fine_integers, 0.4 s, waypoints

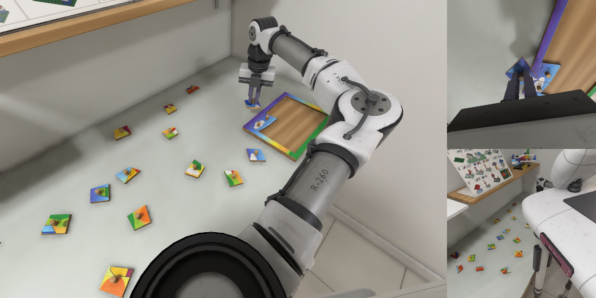R 804 -225 71, 0 0 -100, -41 -91 0, 11. Base. Camera 245 -14 506, 62 -11 -77, -18 -98 0
80435,-22519,7109,-30715,6537,-16,1074,0,0,0

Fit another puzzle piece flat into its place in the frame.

80116,-23581,7064,-31346,1717,-5,0,-16,-8,1
